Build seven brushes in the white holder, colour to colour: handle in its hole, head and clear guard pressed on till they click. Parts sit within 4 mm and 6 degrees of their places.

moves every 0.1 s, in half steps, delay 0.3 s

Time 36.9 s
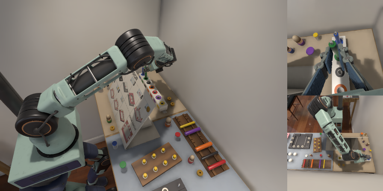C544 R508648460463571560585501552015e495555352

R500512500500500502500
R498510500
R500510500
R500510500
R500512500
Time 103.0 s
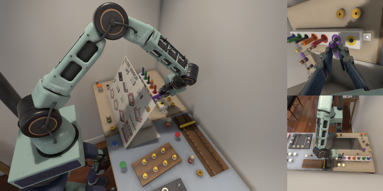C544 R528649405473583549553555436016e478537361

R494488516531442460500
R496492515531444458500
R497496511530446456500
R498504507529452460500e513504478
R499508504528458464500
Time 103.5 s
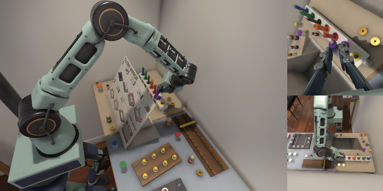C544 R527646410474578557593537492016e479535354

R499510502520470473500
R500506500512482483500
R500502498506492492500
R500502500501498498500
hold
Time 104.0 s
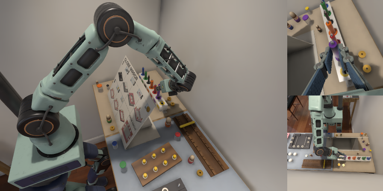C544 R526647412475571566594502533016e483536349

hold
hold
R500504500501498498500
R500508500
R500512500501500498500
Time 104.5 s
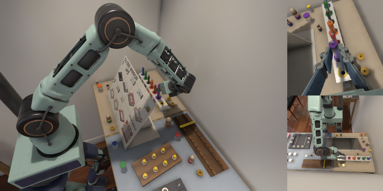C544 R526648412475571566594500535016e483537349

R500512500
R500510500
R500510500
R500510500
R500512500
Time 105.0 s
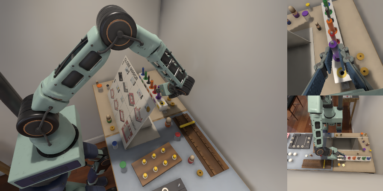C544 R526651412476570567593498536016e484538349

R500512500
R500512500
R500512500
R500510500
R500510500
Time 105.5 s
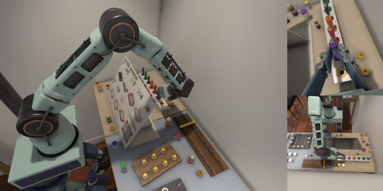C544 R526654412476570567593498536016e486540349

R500510500
R500512500
R500512500
R500510500
R500510500
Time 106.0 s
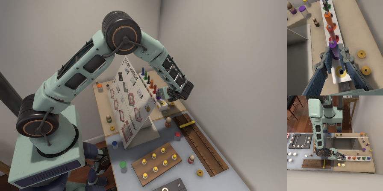C544 R526657412476570567593498536016e487541349

hold
hold
hold
R500500500500500500512
hold
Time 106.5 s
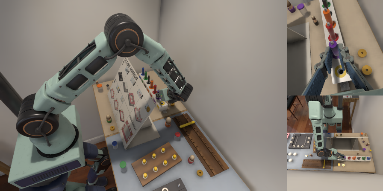C544 R526659412476570567593498536016e488543349

hold
hold
hold
hold
R501496496
R504488491498502500500
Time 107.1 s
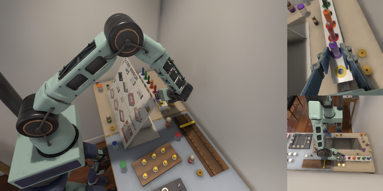C544 R526659412476570567593498536029e488543349

R507480478495508505500
R511474460491516513500
R517478442485528522500e485482497
R522486429477542532500
R523494426470550536497
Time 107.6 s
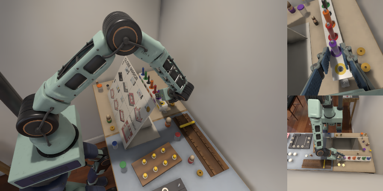C544 R527656408477571566595501532029e486539348

R526496422463552536500
R532498427460554532500
R542500434459554526500
R554500442456552521500e496516542
R565500447456552515500e500526551
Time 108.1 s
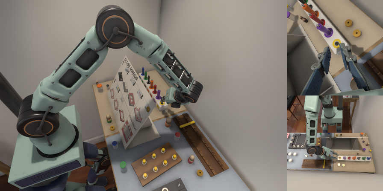C544 R534653388480582554593532485026e482536350

R571502454456552506500
R572502456457554500500
R561508463458552496500
R548516470463548492500
R532522480471540491500
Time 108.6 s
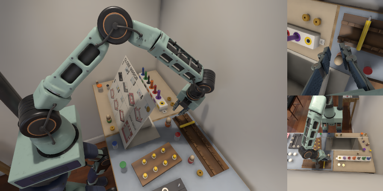C544 R551652373489596525567526430026e482543362

R516522490482526492500
R507514496490514494500
hold
R500502500
R498500500500500500500
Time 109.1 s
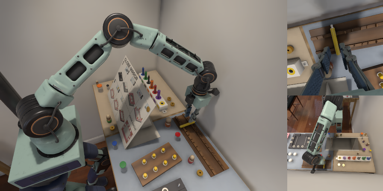C544 R561657367500600501538501408026e481550372

hold
R500500500
R500506502
R499514502
R499526502
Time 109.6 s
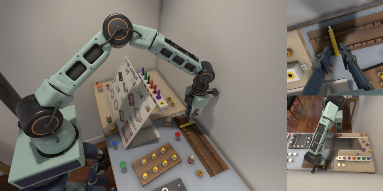C544 R561657367500600500537500407026e481550372

R498542500500500502500
R498548500
R498542500e508522508
R498528500
R500516500
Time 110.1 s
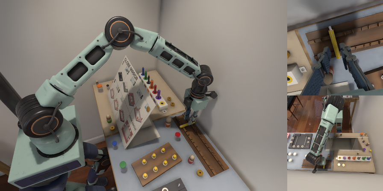C544 R560664368499600500537500407026e483554373

R500508500
R500502500
hold
R500500500500500500481
R500500500
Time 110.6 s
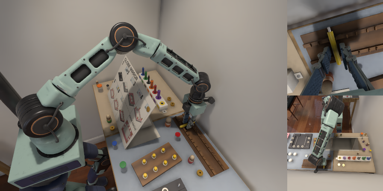C544 R560670368499600500537500407026e484557374

hold
hold
hold
hold
hold
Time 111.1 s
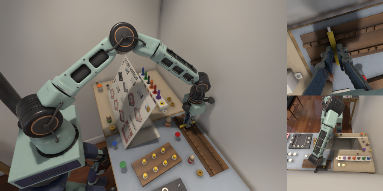C544 R560670368499600500537500407012e484557374

hold
R498490500500504500500
R497478503500508500500
R490462511500520500500
R484448518500536500500
R476438528500552500500
R468438537500564500500e452474532
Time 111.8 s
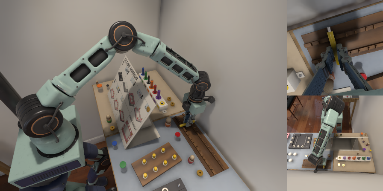C544 R560667368500600500532500405011e482554374

R460452547500570502500e448482539
R455474554500572502500
R452498559500574500500
R445516563500574500500
R444524565500572502500
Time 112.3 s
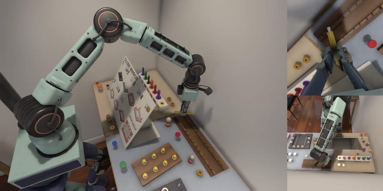C544 R550652380500600501470501405011e468547382

R446526565500572502500e448524550
R452528555500566500500
R459526545500556500500
R475520531500540502500
R487514515500526502500
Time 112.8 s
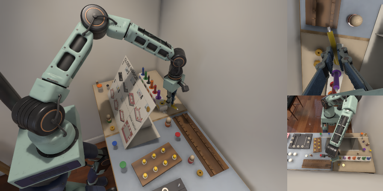C544 R536657395500600500420500440011e454551395

R496508507
hold
R500500500500500500500
hold
R500500498
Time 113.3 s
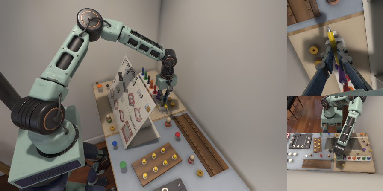C544 R531661401500600500407500464011e451554398

R500506498502502500500
R499510496
R499512496
R500510498502500500512
R500506500
hold
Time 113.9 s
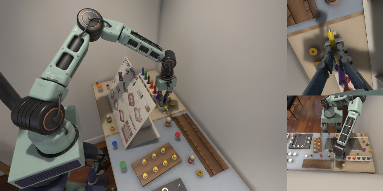C544 R531663400500600501406500465011e451554397

hold
R498502500500500502500
R500500498507500504500
R501498496516500506500
R504498491525500508500
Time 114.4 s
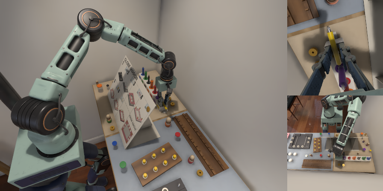C544 R531664400500600502406501465023e452554397

R505496488529500511500
R505496486531500511500e553486454
R505496488533500510500e553492454
R505498488534500512500
R505500488532500513500
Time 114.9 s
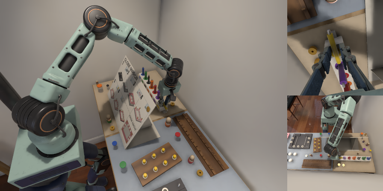C544 R531663398491597524406500465024e463549388

R503500489531498511500
R503502489533500510500
R504504491531500511500
R502504493527500510500
R501504496520500507500
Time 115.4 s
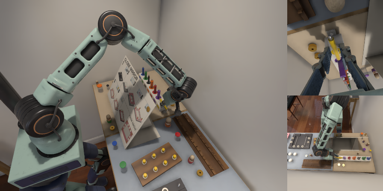C544 R533663395480583553406500465024e479550374

R501502496515500504500
hold
hold
hold
R501500498500500502500
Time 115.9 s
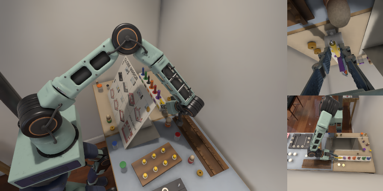C544 R533663393475571566407501465024e488555367

R503500495500498502483
hold
hold
R500500500
hold
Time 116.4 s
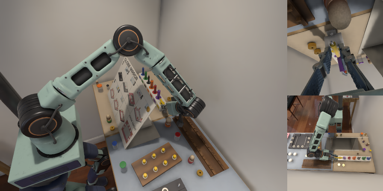C544 R534663393474571566407500464012e488556366

hold
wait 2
R500492500498498499500
R500484500497494497500e490494511
R499478502495484489500
R499478504493472481500
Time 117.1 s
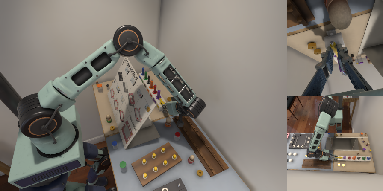C544 R534663393474571565407500463012e488555367

R499480502490458474500
R497484505488448468500
R498486507488442466500
R497486505491438469500e473490525
R497486505495434472500e478494522
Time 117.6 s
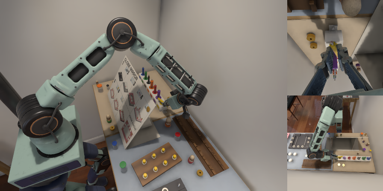C544 R533657394471581551425514436012e482551371

R497488505500432473500e483494514
R497486505505432476500e487492507
R498484507509432477500e490490502
R498484507513430478500
R498486507517430477500
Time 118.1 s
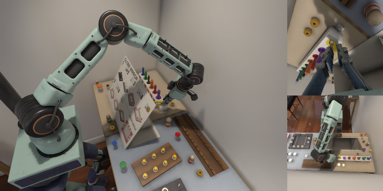C544 R532653395470590531483526405012e476548376

R498486507523432478500
R498486507528434479500
R498486507532436478500e500480475
R498486507535436475500e500478473
R498486507537440473500
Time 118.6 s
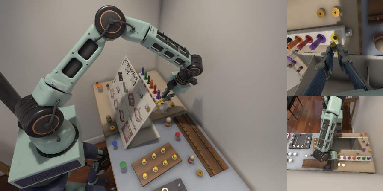C544 R532649397470591529555541427012e475543372

R498486507537444473500
R499490504538446470500
R499494504540446468500
R499500504542448467500
R499504502541452465500e520502462
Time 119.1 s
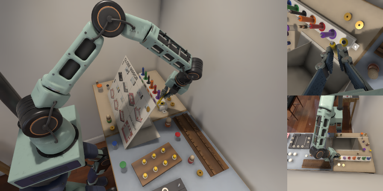C544 R531646399473586544589539478012e477537362

R500508502537458466500
R500508502532464470500
R500506500523474478500
R500504500515484486500
R500502500
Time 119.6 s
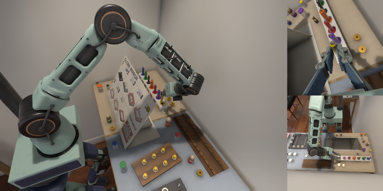C544 R531647400475574562595509529012e482537352

R500500500501498498500
hold
hold
hold
R502506500
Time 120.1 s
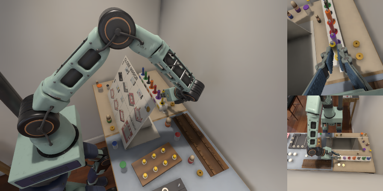C544 R531648400475571565593500536012e484538350

R502510500
R502512500
R500510500
R500510500
R500512500
R500512500
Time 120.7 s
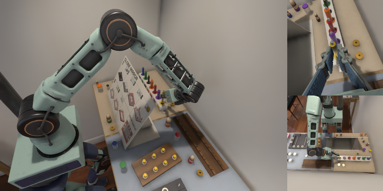C544 R531650400475571565593500536012e485540350

R500512500
R500510500
R500512500
R500512500
R500512500
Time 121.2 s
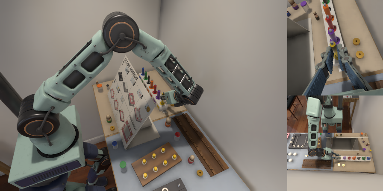C544 R531653399475571565593500536012e486541350

R500510500
R500510500
R500510500
R500512500
R500512500
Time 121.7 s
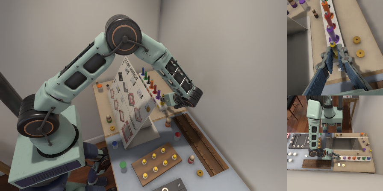C544 R531656399475571565593500536012e488543351

R500510500
hold
hold
R500500500500500500512
hold
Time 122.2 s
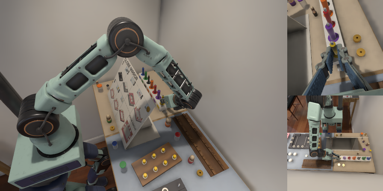C544 R531659399474571565593500536012e489545351

hold
hold
hold
R501492496
R503484489
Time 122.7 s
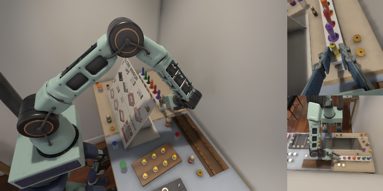C544 R531659399474571565593500536024e489545351

R506466482e491484496
R507450478e484476494
R499434488e473464492
R490424502e464456494
R478416528e451450502
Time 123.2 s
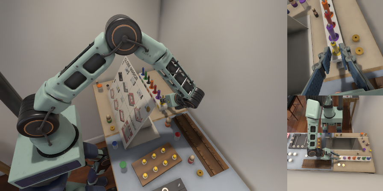C544 R532652396475571565593500536024e487541349

R466412547e442448506
R460408557e438448507
R459408559e439452504
R459408559e438458500
R459410559e442464500
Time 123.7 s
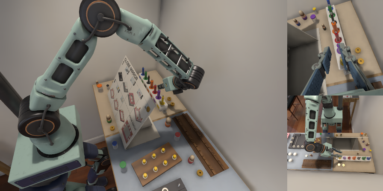C544 R525628404475571565593500536024e472527349

R456418558497504505500
R453430552490510509500
R446446548479520513500
R437464544467528516500
R428476542459536518500
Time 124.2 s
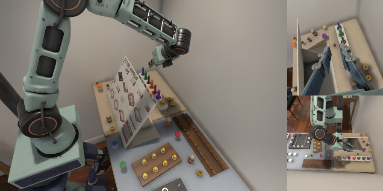C544 R513605420475573563595504532024e455516349

R425482539455542519500
R417484541454546513500
R414484543456548504500
R408482547464550496500
R407482549471552489500
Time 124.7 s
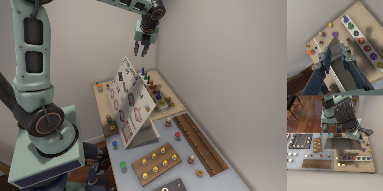C544 R493598431482590539597523492024e439511351

R410496546476548485500
R420514544484540483500
R433544539491528488500
R442570532496516493500
R452590530500508498500e479516540
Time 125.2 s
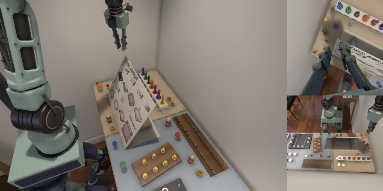C544 R468596443506598516585504447024e426511354

R456600529
R457606527
R461604524500500500512
R468606520
R475610516
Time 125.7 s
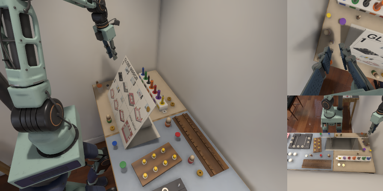C544 R453624452510599514580500440024e421516366

R488604509
R496592501
R500570498
R500546500
R500522500
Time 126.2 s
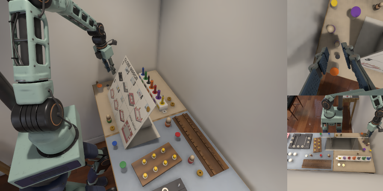C544 R449651455510599513580500440036e420525380

hold
hold
hold
hold
R502510500
R503524497
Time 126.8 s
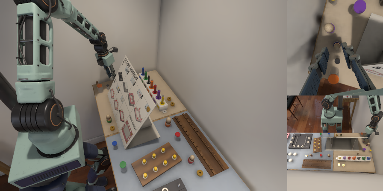C544 R449656455510599514580500440036e420528383

R503544497
R502558500
R500558500
R500548500
R500530500502500500500
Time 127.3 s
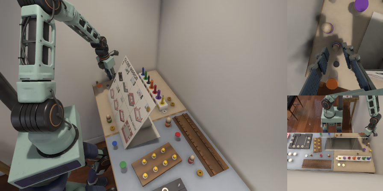C544 R449665454510599514580500440036e421532388

R500516500
hold
hold
R500500500500500500475
hold
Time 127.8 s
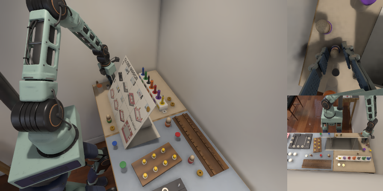C544 R449672454510598514580500440036e422536391

hold
hold
hold
hold
hold
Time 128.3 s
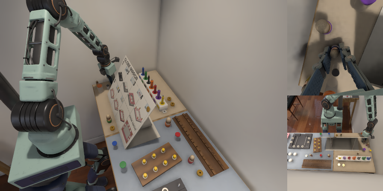C544 R449672454510598514580500440022e422536391

hold
R498490499
R498476499
R500454498
R501434498
R508416498e488460458
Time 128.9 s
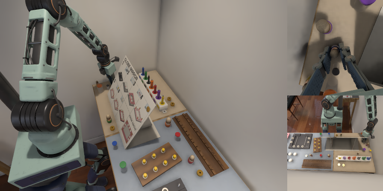C544 R449669454510598515580500440022e422534390

R514404499498502500500
R518400498
R518398500500502500500
R521400501
R519400502500504498500
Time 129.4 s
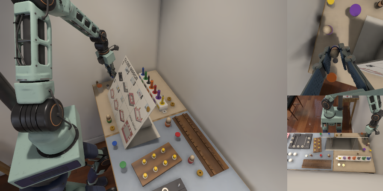C544 R452646454510598514580500440022e420524378

R518400500
R520400499498502500500
R523404501498504500500
R525414502500506500500
R532430505500512500500
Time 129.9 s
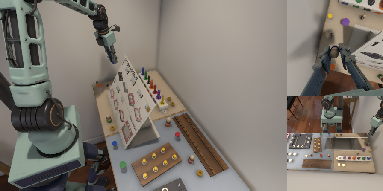C544 R457618454511598514578500438022e421516367

R543450508500520500500
R552474512498528500500
R559492515500532500500
R560510520500528500500e510526543
R559526523500522500500
